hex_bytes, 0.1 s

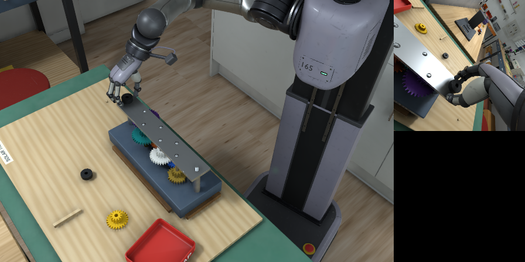R -173 719 780, 1 100 1, -81 1 -59, 35, tips 12 16 104, 20 64 106, 5 63 105, -8 34 55. Base. Camera 1730, 0 74 68, 100 -1 0

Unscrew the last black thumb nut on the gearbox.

8008008008047FFAA6920800800800800800800800800800800800800800800800
